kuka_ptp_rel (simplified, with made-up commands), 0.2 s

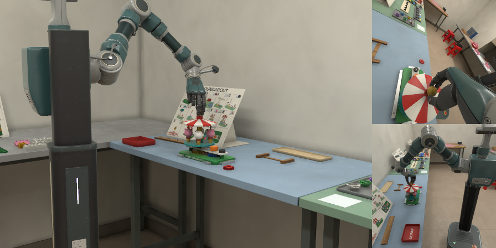R joints 142 29 109 102 -4 59 -56, 108 -574 191, 1 -1 -100, -96 29 -1, 19, tips 14 30 124, 24 64 125, 6 64 124, -10 42 56, -22 42 51. Torso joints 656. Base. Camera -1556 308 424, 89 -44 -15, -44 -90 0

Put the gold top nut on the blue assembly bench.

PTP_REL {A1 2.03, A2 -4.75, A3 0.57, A4 9.62, A5 -10.47, A6 -17.25, A7 -10.45}
GRIP(4.0)
